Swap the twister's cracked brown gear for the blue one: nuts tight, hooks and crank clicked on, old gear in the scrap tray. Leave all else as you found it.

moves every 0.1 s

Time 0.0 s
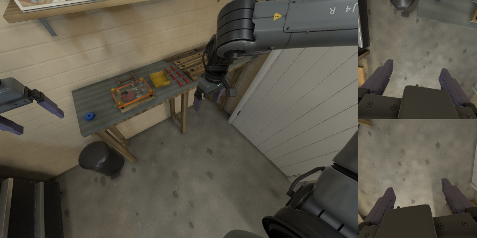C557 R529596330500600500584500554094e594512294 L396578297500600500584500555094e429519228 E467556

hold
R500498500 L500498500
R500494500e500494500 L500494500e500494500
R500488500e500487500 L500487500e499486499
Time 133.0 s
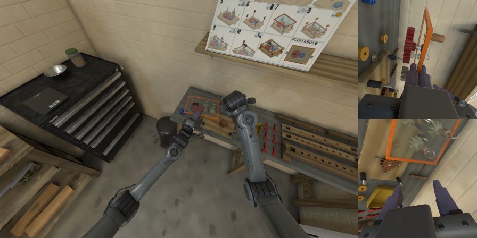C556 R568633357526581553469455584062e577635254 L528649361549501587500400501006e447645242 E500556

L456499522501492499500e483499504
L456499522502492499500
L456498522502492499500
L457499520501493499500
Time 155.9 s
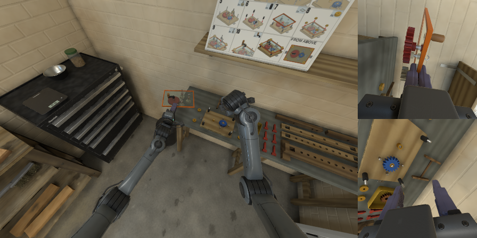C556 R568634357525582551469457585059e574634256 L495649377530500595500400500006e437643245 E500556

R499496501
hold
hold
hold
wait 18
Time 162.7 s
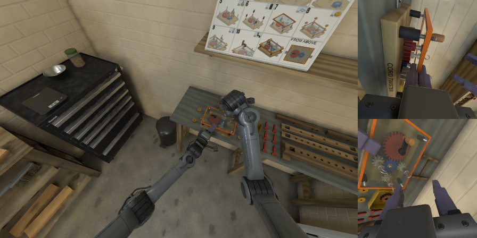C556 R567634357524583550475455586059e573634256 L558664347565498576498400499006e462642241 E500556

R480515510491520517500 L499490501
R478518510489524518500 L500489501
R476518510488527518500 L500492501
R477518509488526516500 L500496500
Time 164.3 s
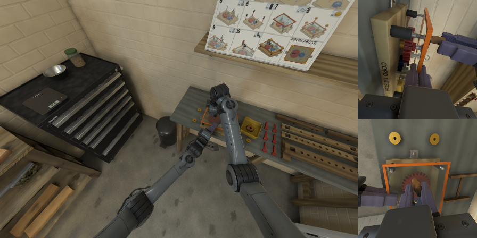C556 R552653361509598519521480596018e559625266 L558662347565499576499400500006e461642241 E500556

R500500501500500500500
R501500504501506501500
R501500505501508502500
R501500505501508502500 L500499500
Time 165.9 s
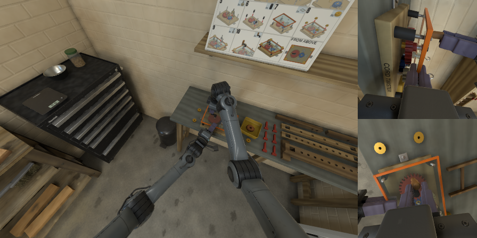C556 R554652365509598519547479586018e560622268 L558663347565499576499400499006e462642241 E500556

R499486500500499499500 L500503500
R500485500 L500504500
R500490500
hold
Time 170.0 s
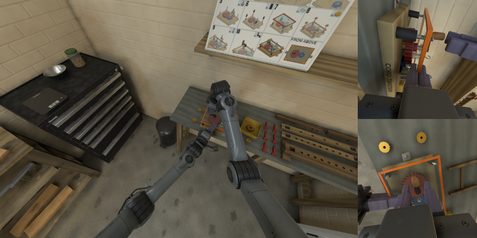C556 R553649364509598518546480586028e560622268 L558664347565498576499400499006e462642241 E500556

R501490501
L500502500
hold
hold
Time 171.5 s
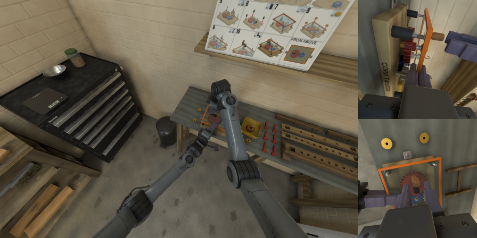C556 R553649363509598518537480591028e560622268 L558662347565500576500400500006e460642242 E500556

R500508500 L501496500
R500507500 L501497501
R500506500500500500490 L501498501
R500504500500498500500
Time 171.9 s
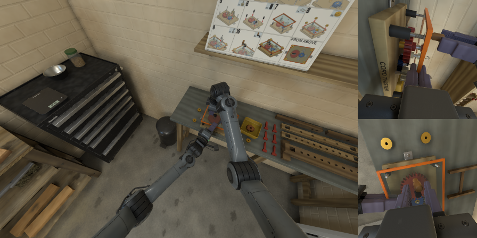C556 R553652363509598519537480591028e560623267 L558661347565499576500400500006e460642242 E500556

R500502498500495499500
R499500497500494499500 L500499500
R499500497499494499500
R499499497499493499500
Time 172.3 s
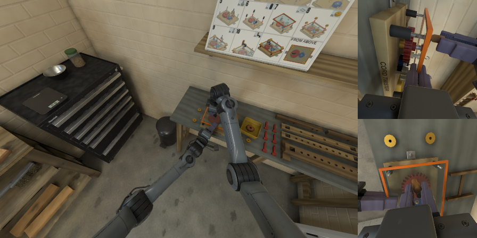C556 R552653362509598519529480593018e560624266 L558661347565499576499400500006e460642242 E500556

R499499496499493498500
R500500496499494498500
R500500497500494499500
R500500500500500500500 L500499501
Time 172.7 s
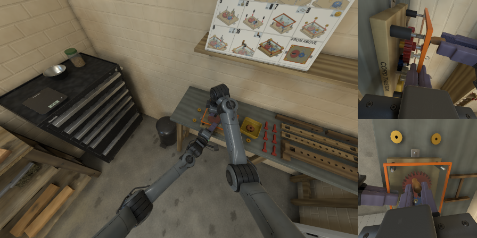C556 R552653361509598519519480596018e559626265 L558661347565499576499400500006e460642242 E500556

R500500504500506501500
R501499506501508502500
R502500505501508502500
R501500504501508501500 L500499500
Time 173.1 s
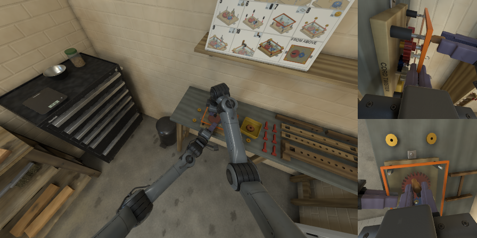C556 R552653362509598518530480593018e560624266 L558662347565499576499400500006e460642242 E500556

R501499504501507501500
R502499505501506501500
R502500504501507501500
R502500504500507501500 L500499500
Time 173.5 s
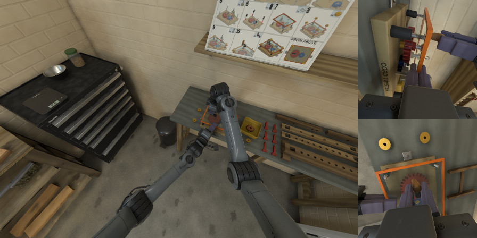C556 R553653364509598519540479589018e560623267 L558662347565499576499400499006e461642242 E500556

R502500504500506502500
R502500504501506502500
R501500502501506501500 L500500500
R500500501500502500500 L500501500
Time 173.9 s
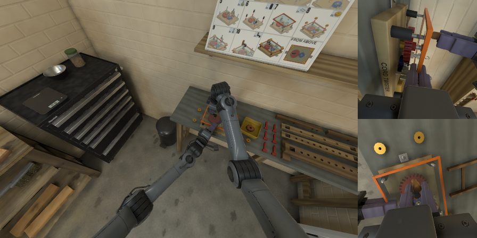C556 R554653365509598519549480585018e560622268 L558662347565499576499400499006e461642242 E500556

R500498500500498499510 L500502500
R499494499500497499500 L500503500
R499491499 L500504500
R500487500 L500504500
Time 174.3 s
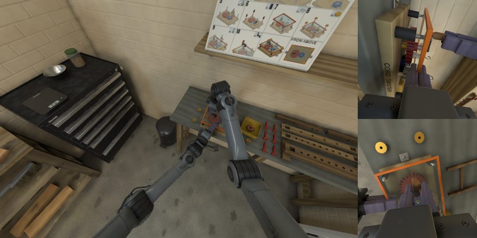C556 R553651365509598519546479586018e560621269 L558663347565498576499400499006e461641242 E500556

R500485500 L500504500
R500490500
hold
hold
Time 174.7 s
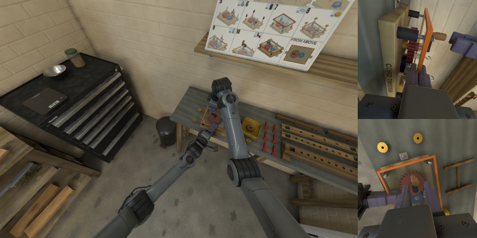C556 R553647365509598519546479586028e560620269 L558664347565497576498400498006e462641242 E500556

hold
hold
R500501500501505501500 L500499500
R500502500501509502500 L500495500
R500506500500507502500 L500492500
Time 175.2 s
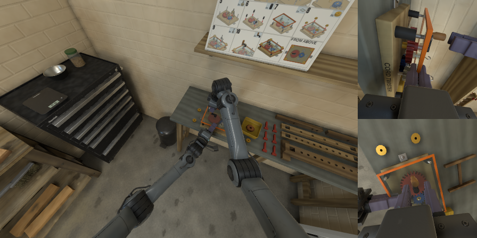C556 R553647365509598519553480582028e560621269 L558662347565499576499400499006e461642242 E500556

R500509500 L500491500
R500510500 L500494500
R500509500
R500506501 L501498501
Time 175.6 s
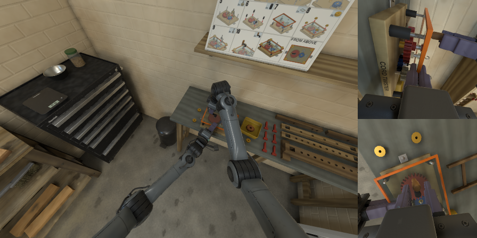C556 R553652365508598518554480582028e560622269 L558661347565499576500400500006e460642242 E500556

R501505501500500500490 L500499501
R501503501501502500500
R502502502501505500500 L500499500
R502500503500506501500
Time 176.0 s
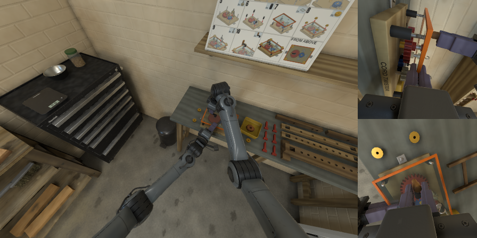C556 R554653365509598518558480579018e560622268 L558662347565499576499400500006e461642242 E500556

R503499504500506502500
R502499504501507501500
R503500503501507501500 L500499501
R503500502501506501500
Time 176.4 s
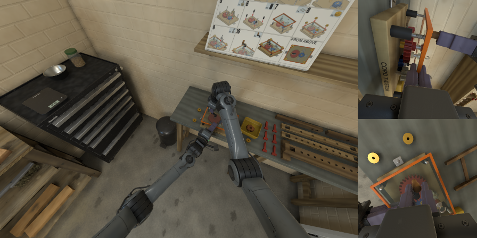C556 R555653367509598519566480572018e561620269 L558662347565499576499400500006e461642242 E500556

R503500502501505501500
R500500500500500500500 L500499500
R498500498499495499500
R496500497499492499500
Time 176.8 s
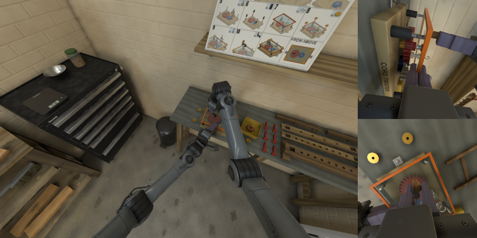C556 R555653367509598518565480574018e561621269 L558662347565499576499400499006e461642242 E500556

R496500497499492499500
R497500497500492498500 L500499500
R498500497500493498500
R498500497499493499500
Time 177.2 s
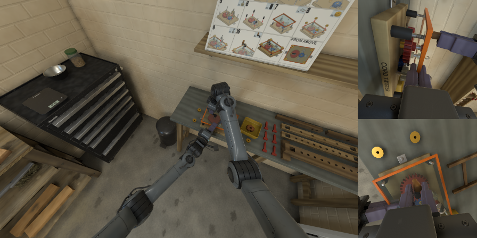C556 R554653365509598519555479581018e560622268 L558662347565499576499400499006e461642242 E500556

R498499498499493499500
R498499497499494499500 L500500500
R498500496499494499500
R498500497500493499500
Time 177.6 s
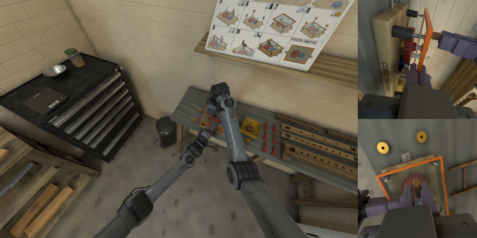C556 R553653364509598518546480586018e560623267 L558662347565499576499400499006e461642242 E500556

R499500497500494499500
R500500499500498499500 L501500501
R501499502500502500510 L501501501
R501495503500503501500 L500501501
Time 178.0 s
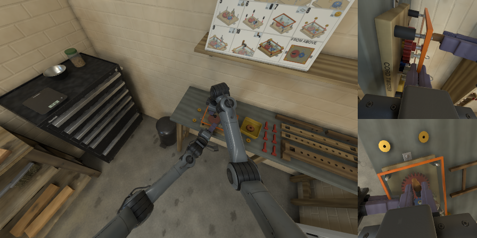C556 R553652363509598519545479587018e560624267 L558663347565499576499400499006e461642242 E500556

R501490501 L500501501
R500486500500501500500 L500502501
R500485501 L500503500
R500490501 L500503500
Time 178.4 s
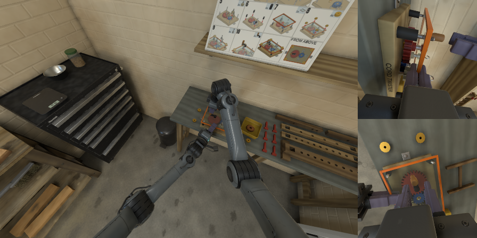C556 R553647364509598519546479586028e559622268 L558664347565498576498400499006e462641242 E500556

hold
hold
R500501500500495499500 L500499500
R500503500499491498500 L500495500
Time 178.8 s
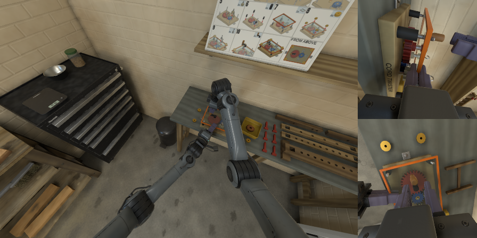C556 R553647364509598519541479589028e559622268 L558663347565499576499400499006e462641242 E500556

R500506500499493499500 L500492500
R500508500 L500490501
R500509500 L500492501
R501509500
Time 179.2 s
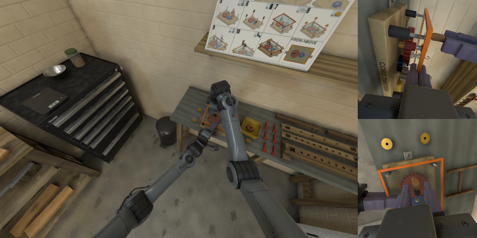C556 R553651364508598519537480590028e560622268 L558661347565499576500400500006e461642242 E500556

R501507500 L500499500
R500506500500500500490 L500501500
R499504499500498499500 L501501500
R499502498500495499500
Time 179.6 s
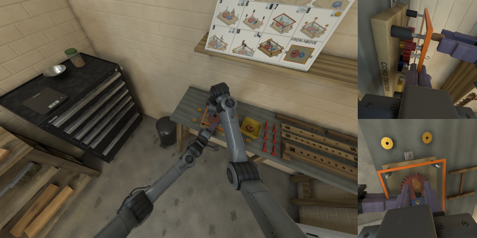C556 R552653363509598519535479591028e560623267 L558662347565499576499400499006e461642242 E500556

R500500497500494499500
R499499497499493499500
R499500497499493499500 L499499501
R499500497499494498500
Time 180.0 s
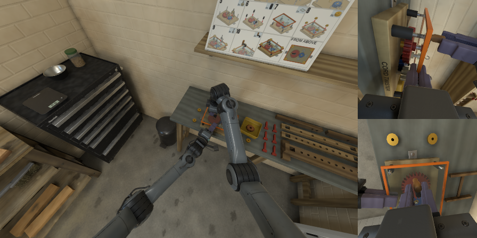C556 R552653362509598519525480595019e559625266 L558662347565499576499400500006e461642241 E500556

R500500496499494498500 L500499501
R500499497500494499500
R500500500500500500500
R500500504500506501500
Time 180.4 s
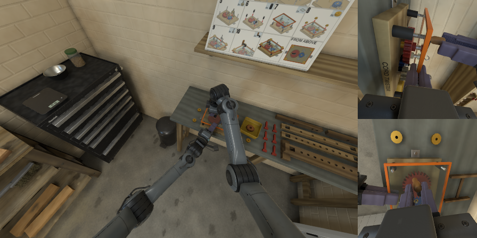C556 R552653361509598518522480595018e559625266 L558662347565499576499400500006e461642242 E500556

R501499506501508502500 L500499501
R501499505501508502500
R501500504501507501500
R501500504501507501500
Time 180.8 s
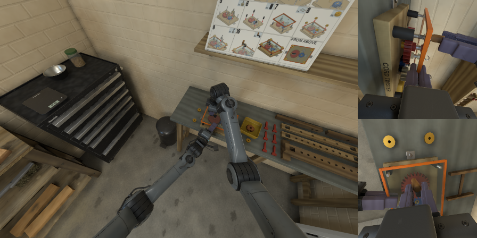C556 R552653363509598519533479592019e560624267 L558662347565499576499400500006e461642242 E500556

R502499504501507501500
R502499504501507501500
R502500504500507502500 L500499500
R502500504500506502500
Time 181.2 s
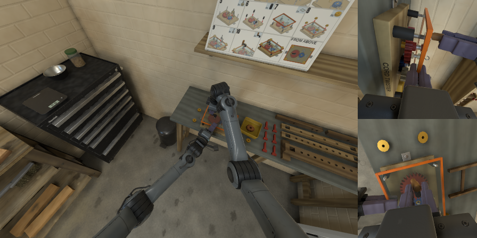C556 R553653364509598518544480588019e560622268 L558662347565499576499400500006e461642242 E500556

R502500504501506501500
R502500503501506501500
R501500501500502500500 L500499500
R500499500500498499509
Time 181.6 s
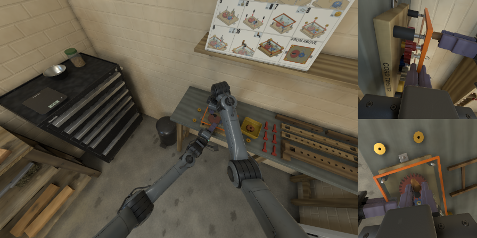C556 R554653365509598518548480585019e560622268 L558663347565499576499400499006e461642242 E500556

R499495499500497499500 L500501500
R499490499 L500502500
R499486500500499500500 L500503501
R500484501 L500503501
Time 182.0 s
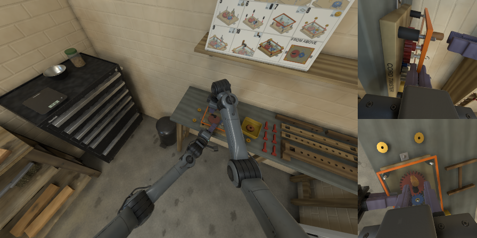C556 R553648365509598519546479586028e560621269 L558664347565499576499400500006e462641242 E500556

R501490501
hold
R500500500
hold
hold
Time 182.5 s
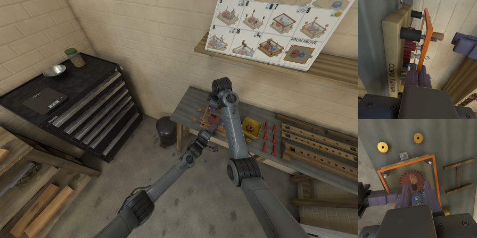C556 R553647365509598519546479586028e560620270 L558665347565499576499400500006e462641242 E500556

hold
L500501500
L500504500501501500511
hold
L500501500500500500500
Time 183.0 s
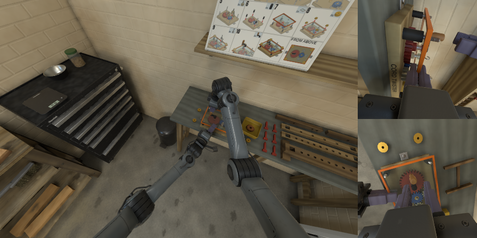C556 R553647365509598519546479586028e560620270 L558666347565499576500400499006e462641242 E500556

hold
L500500500
hold
hold
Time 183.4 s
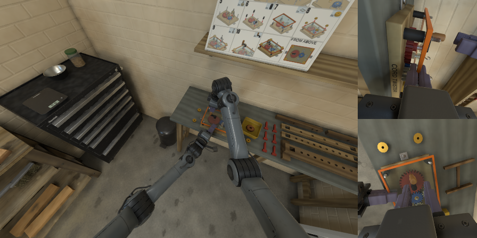C556 R553647365509598519546479586028e560620269 L558666347565500576500400500006e462641242 E500556

hold
hold
hold
R502500498500499500507 L499500498
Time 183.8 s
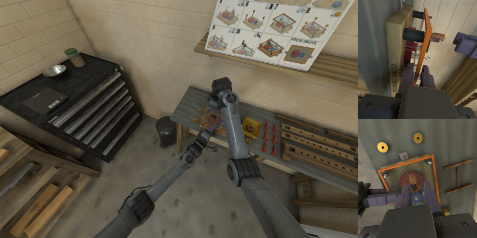C556 R554647365509598519546479587028e560620269 L558666347565499576500400499017e462641242 E500556

R513500491498493499500 L491500489
R526502482497486498500 L480500479499500501500
R535503474497481498500 L470495477495500506500
R540503470498478497500 L466487482491500512500e454513487
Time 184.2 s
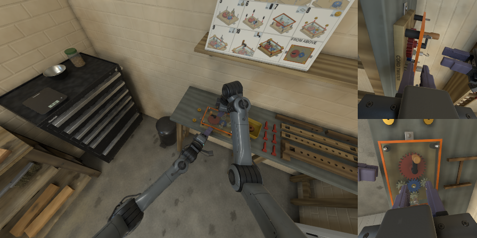C557 R566647356507598517524482595035e562626265 L548664339565508576506400505017e451648235 E500556

R543501471500476494500e510524477 L469485499489500523500e463500508
R544501472502476492500 L475488514488501533500e479487529
R545501472502477492500 L479489523489503538500e494477543
R544501471501477493500 L480491525489505539500
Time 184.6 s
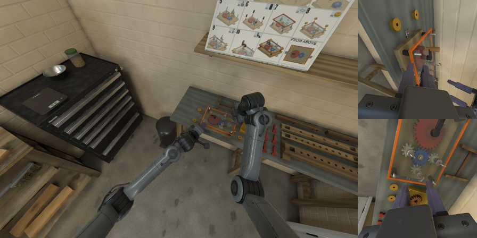C556 R585648343511597523487479597035e565636255 L537659344552549569553417519017e440644244 E500556

R544502471500477493500 L479493527489508538500
R544503471500476492500 L481494529489511537518
R542506472498473492500 L485498533490514533500
R538511473495470493500 L491502533492517528500
